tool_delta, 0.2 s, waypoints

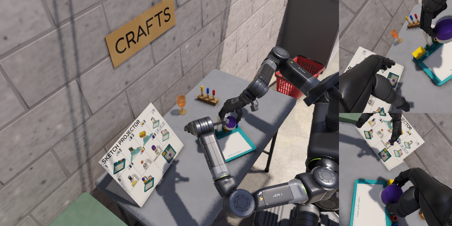R 188 1056 975, -3 100 -2, -99 -3 13, 43, tips 16 16 124, 23 74 125, 5 74 125, -10 43 56, -22 42 51. L 27 1035 857, 0 100 0, 27 0 -96, 96, tips 15 12 123, 21 -106 124, 4 -106 125, -13 -107 122, -28 -104 102. Base. Camera 1277, -7 70 71, 99 10 0

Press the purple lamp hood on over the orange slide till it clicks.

R499499519501500500485t503538489i499480495m500481494r500500500l501499500 L499499501500500500500 B500500500
